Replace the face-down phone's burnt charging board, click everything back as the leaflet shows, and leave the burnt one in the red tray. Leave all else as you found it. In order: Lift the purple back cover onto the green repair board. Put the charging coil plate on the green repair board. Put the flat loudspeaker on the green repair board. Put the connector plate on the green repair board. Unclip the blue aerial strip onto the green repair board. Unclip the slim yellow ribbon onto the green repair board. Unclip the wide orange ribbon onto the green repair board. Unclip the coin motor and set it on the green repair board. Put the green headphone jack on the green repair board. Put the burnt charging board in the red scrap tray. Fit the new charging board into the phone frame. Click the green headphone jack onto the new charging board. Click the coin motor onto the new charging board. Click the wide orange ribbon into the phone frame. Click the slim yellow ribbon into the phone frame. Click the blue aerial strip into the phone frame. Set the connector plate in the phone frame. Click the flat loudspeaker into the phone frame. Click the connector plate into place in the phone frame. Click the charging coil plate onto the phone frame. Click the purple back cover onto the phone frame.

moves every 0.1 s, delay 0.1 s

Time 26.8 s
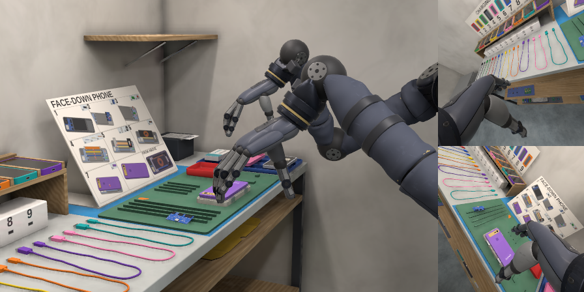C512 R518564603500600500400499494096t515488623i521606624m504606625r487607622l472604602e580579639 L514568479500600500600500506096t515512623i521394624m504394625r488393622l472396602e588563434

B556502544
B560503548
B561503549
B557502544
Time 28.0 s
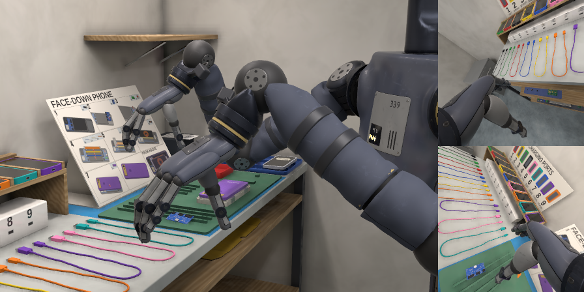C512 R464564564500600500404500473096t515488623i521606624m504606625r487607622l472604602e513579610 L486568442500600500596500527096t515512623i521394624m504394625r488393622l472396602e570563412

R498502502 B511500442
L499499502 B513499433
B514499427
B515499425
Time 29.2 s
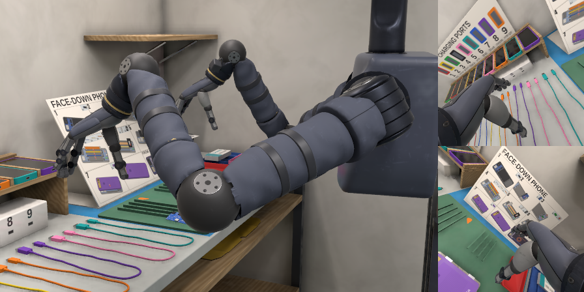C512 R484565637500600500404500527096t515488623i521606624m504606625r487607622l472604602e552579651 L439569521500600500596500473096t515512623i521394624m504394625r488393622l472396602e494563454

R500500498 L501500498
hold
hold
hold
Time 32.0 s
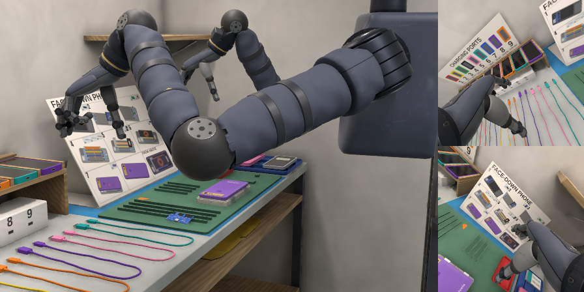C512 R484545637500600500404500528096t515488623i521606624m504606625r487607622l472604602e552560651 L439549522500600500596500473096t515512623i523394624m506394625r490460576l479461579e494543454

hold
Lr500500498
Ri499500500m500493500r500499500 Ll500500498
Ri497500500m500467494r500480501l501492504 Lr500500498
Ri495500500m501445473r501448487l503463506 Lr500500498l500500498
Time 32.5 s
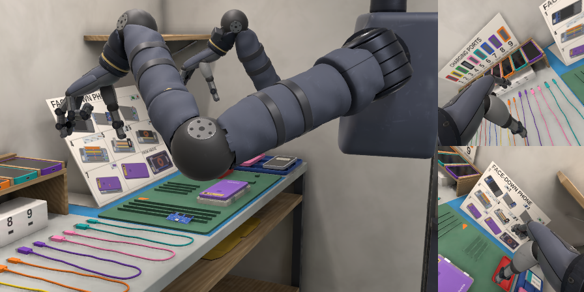C512 R484545637500600500404500528096t515488623i521606624m504605625r487606622l472604602e552560651 L439549522500600500596500473096t515512623i523394624m506394625r490460568l479462563e494543454

Ri495500500m502450457r502438457l507439486
Rm502473461r502459447l506447460
Rl504474456 Ll500499499
Rm500497492r501499488l500497474
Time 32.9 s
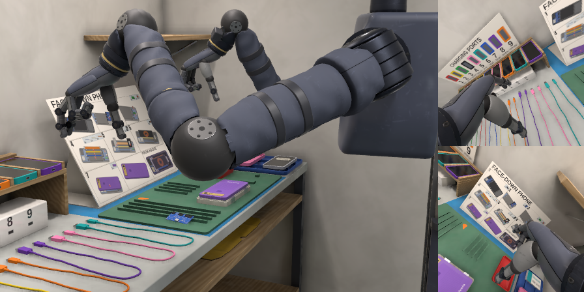C512 R484545637500600500404500528072t515488623i515605624m506545585r489541583l478542589e552560651 L439549522500600500596500473096t515512623i523394624m506394625r490460567l479462561e494543454

Rm500500495r500500498l500500492
Rm500500496r500500498l501500498
R501500499500499500500t500507502i500487502r500500496l501500496 L502501503t500495501i501507501m500505500
R503502499500497501500t500512501i500483498e507500505 L507502510
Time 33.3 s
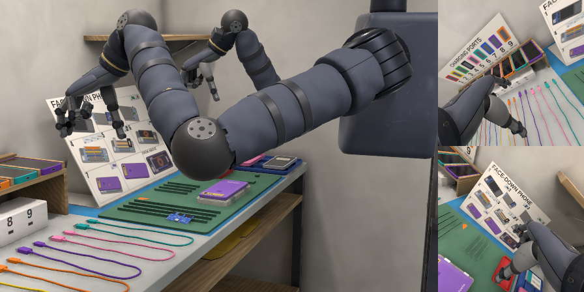C512 R484545637500600500404500527071t515488623i515605624m506544575r490540568l479538563e552560651 L439549522500600500596500473096t515512623i523395624m506394625r490460566l479461560e494543454

R505504499499493502500i500485496e515501510 L514505520500501500500t500495501m500505500
R509506499498489503500t500510499i500488486e523501514 L522508533500502500500t500496501i500501500m500501500
R511509499498486504500t500509494i501488485e529502516 L528512542500502500500t500489502i499505501m500505500r500499498l500500498
R511512498498485504500t500512488i501489489e531504514 L530515545500502500500t500497500i500502500m500501500r500499500l500500499
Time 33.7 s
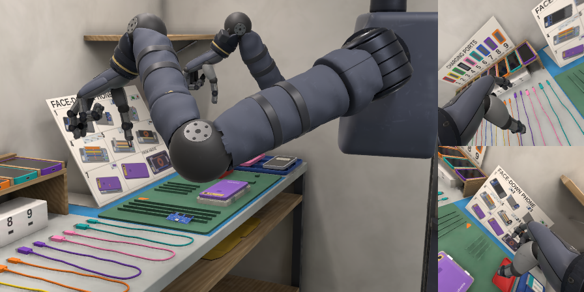C512 R486547636497600498401497516045t515502624i515582615m506543574r490540566l479539560e561560657 L446552532500600500596500471090t515505625i524402625m506399625r490460566l479461560e492546461

R511514498498485503500t500511484i501490496 L530518544500502500500t500492501i500504501m500504500r500500498l500500499
R511516497498484504500t501511487i501494499 L529520543500502500500t500505499i500497500m501500500r500500501l500500501
R511518497498484504500t501511493i501495499 L526519539500502500500
R511520498498485504500t501510498i500496500 L521516531500502500500i500497499m500499500
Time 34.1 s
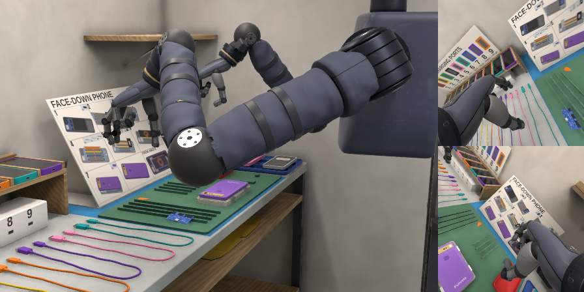C512 R490553635493600495400493495026t516516609i517571608m506543574r490540566l479539560e570563659 L457559548500600500595500469081t515499625i524404626m506403625r490460565l478461559e491551471

R511521498498485504500t500501499i500498499 L517514525
R510522497498485504500t500506498i501492497m500500498r500501498l500501498 L515513522500501500500
R510523497498485503500t501500500i500499500m500501500r500501500l500501500 L514512521500501500500
R510524498498485503500t501502500m500500501r500500501l500500501 L514512521500501500500
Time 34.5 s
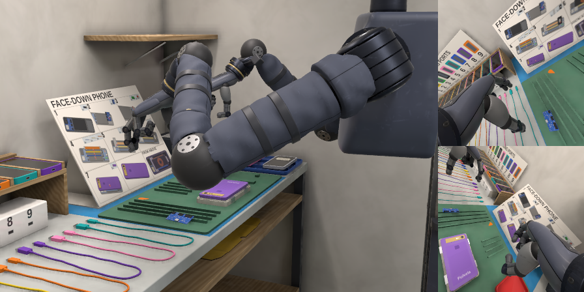C512 R495562634488599491405486474016t517523606i517566607m506543574r490540565l479539559e581569657 L465565560500600500594500467088t515505625i524402625m506402625r490460566l478461560e492555481

R511524498498485504500t500501500i500499500m500500501r500500501l500499501 L514513522500501500500
R511525498498485504500t500510497i502490496m500500497r500500498l500500498 L515513522500501500500
R511525497498485503500t500501501i500501501m501500500r500500501l501500500 L515513522500501500500
R510525497498485503500i499504502m500500501r500500501l500500501 L515513521500501500500
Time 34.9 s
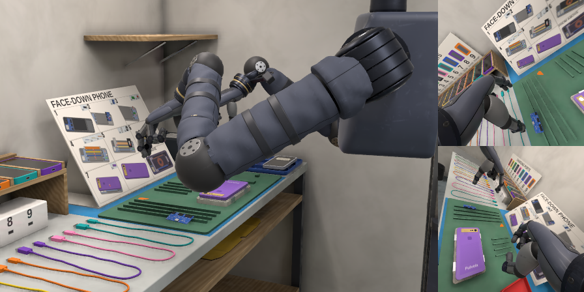C512 R499573633486598484415480451007t517530605i519561605m506544572r490540565l479539559e593574654 L472571571500600500594500465088t515505625i524401625m506402625r490460566l478461560e493559490

R510524497499485504500t500496502l500500501 L514513521501501500500e501500514
R510524497499485504500 L514513522501502500500e495491511
R510523498498485503500 L514513522e493487512
R510522498498484503500 L515513521500501500500e496491515
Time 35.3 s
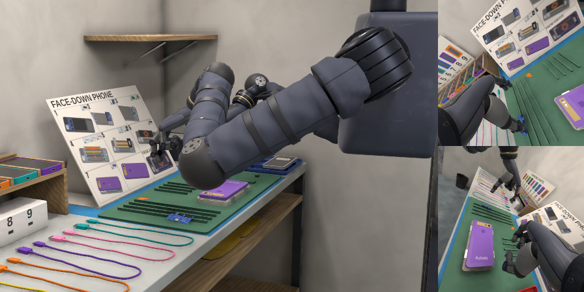C512 R504584631484596479429474434013t517527607i517567608m506543574r490540566l479539560e597577651 L478577580500600500593500463088t515505625i524401625m506402625r490460566l478461560e492556496

R510520498498484504500 L515512521500501500500e501498517
R510519497498485504500 L515512522e505503519
R510517497498486503500 L518514526500501500500
R509516497499486503500 L523518534500502500500
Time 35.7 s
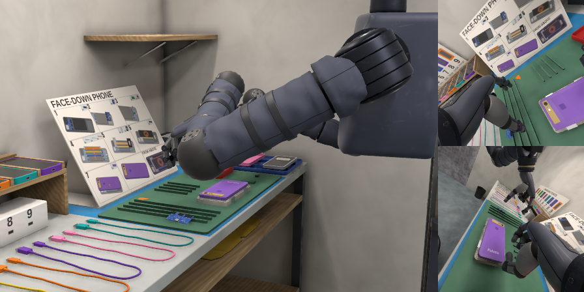C512 R507591630484595473445469422013t517527607i517567608m506543574r490540566l478539560e598578650 L483582588500600500593500462088t515505625i524401625m506402625r490460566l478461560e493556502

R507513498499488503500 L526520540500502500500
R505511500499492502500 L527519540500502500500e509494535
R504508500500496500500 L522516533e501482529
R502505499 L514513522501501500500e498482519
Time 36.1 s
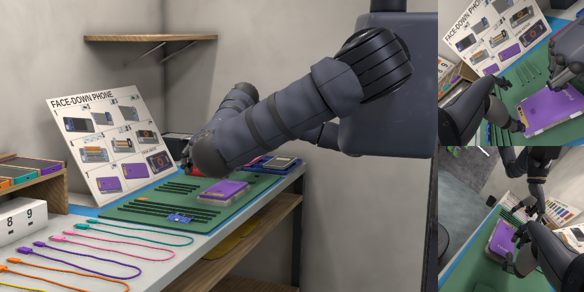C512 R511597629485594469460466415013t517527607i517567608m506543574r490540566l478539560e598578649 L494590604500600499592500460088t515505625i524401625m506402625r490460566l478461560e498557516

R500503499500500500500 L508511511e498488510
L503507504e497491504
R500500500500500500500 L501504500e498495501
R500500500
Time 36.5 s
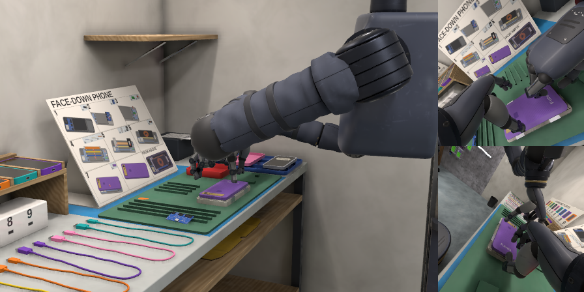C512 R511599629486594469461466414013t517527607i517567608m506543574r490540566l478539560e598579649 L498595610500600500591500459088t515505625i524401625m506402625r490460566l478461560e497551522

R500500500 L500500500
hold
hold
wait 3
L500506499
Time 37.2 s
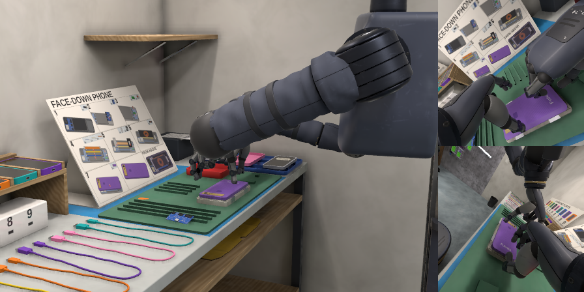C512 R511599629486594469461466414013t517527607i517567608m506543574r490540566l478539560e598578649 L498595610500600500591500459088t515505625i524401625m506402625r490460566l478461560e497551522

L500512499
L500513500
L500509500
L500505500
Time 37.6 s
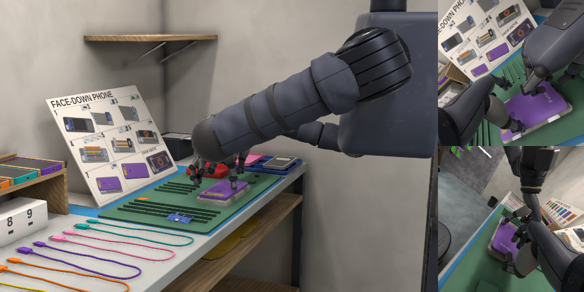C512 R511599629486594469461466414013t517527607i517567608m506543574r490540566l478539560e598578649 L498600610500600500591500459088t515505625i524401625m506402625r490460566l478461560e498553522

L500504500
hold
hold
R499507499 L502499498t500499500
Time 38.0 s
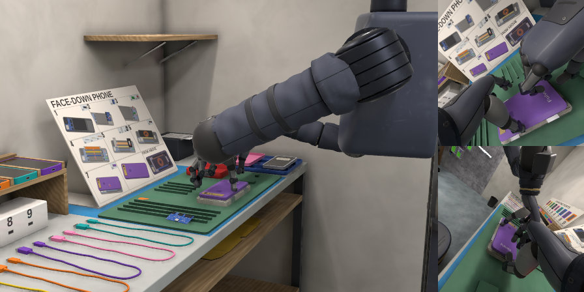C512 R511599629486594469461466414013t517527607i517567608m506543574r490540566l478539560e598578649 L498600611500600500591500459089t515505624i524401625m506402625r490460566l478461560e498553522

R499513498500499500500 L505497497
R499511498 L509498496
L512501495
R500503498 L508504496
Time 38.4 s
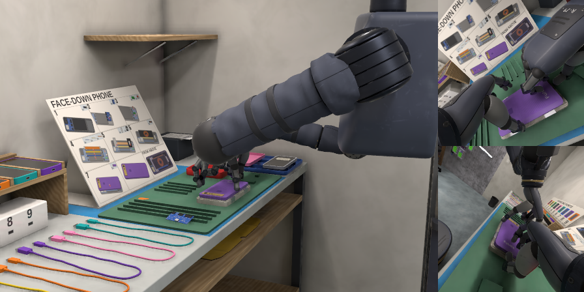C512 R511603629486594469462466414013t517527607i517567608m506543574r490540566l478539560e598579648 L500600609500600500591500459088t515504624i524401625m506402625r490460566l478461560e498554521

R499505497 L503506498
R499505497 L500506499
R498503498 L500505500t500496500i500505500m500504500
R499501498 L500502500t500488500i500513500m500512500
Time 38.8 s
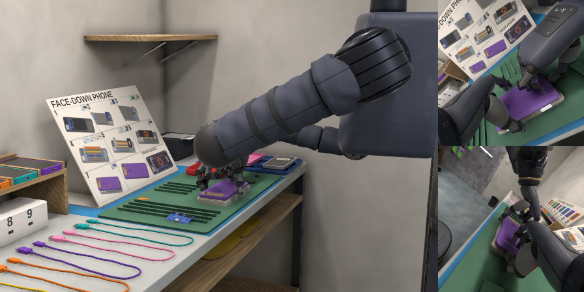C512 R510604628486594469462466414013t517527607i517567608m506543574r490540566l478539560e597580647 L502602609500600500591500459086t515503624i524403625m506403625r490460566l478461560e499555521

R499500498 Lt500488500i500512500m500512500
R500499498 Lt500493500i500511500m500512500
R500500498 Lt500485501i499507501m500505500r500500499l501500499
Lt502467497i499515500m500513498r500500497l501500497
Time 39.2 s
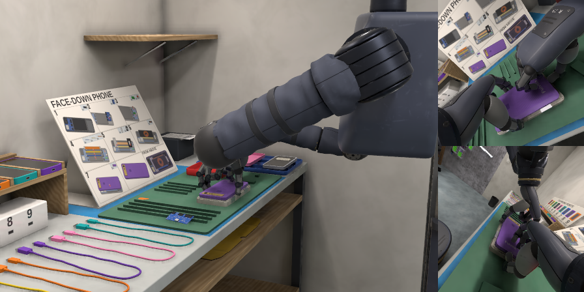C512 R510604627486594469462466414014t517527607i517567608m506543574r490540566l478539560e597580647 L502602609500600500591500459073t515499624i524411625m506411626r490460566l478461560e499555521

Lt503452492i498521499m499519496
R499500498 Li498522498m499520496r500500497l501500497
R499500497 Lt503453490i498524497m499523495r500500497l501500497
R499500496t500501499
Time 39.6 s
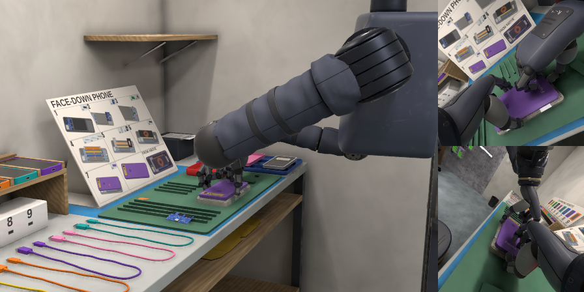C512 R510604627486594469462466414014t517526607i517567608m506543574r490540566l478539560e597580647 L502602609500600500591500459070t515496625i523411625m506410625r491460562l479461556e499555521

R499500495 Li499524498r500500497l500500498
Ll500500498
Lr499500497
hold
Lr500499498l500499499
Rt500503499
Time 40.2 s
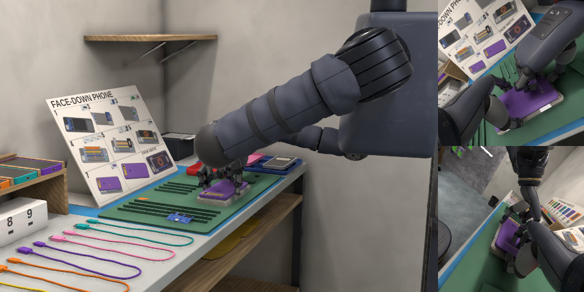C512 R510604627486594469462466414015t517525607i517567608m506543574r490540566l478539560e597580647 L502602609500600500591500459070t514496625i523411625m506410625r490459557l479460552e499555521

Rt500503498 L500498499
L500496499r499499499l500499499
R499499496t500504498 L500495499
R499498496 L500494499
R498497496 L499496499i499525498r500499499l500499499
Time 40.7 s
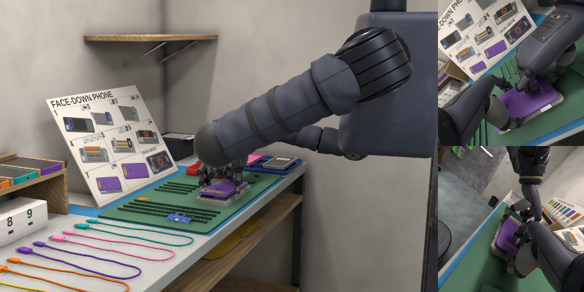C512 R510604627486594469462466414015t517525607i517567608m506543574r490540566l478539560e597580647 L502601609500600500591500459070t514496625i523411625m506411625r490458557l478459551e499555521

L499497499
R499497496t500505498 L500497499
R499496496t500506497 Le498496501
R499496496 L499498499
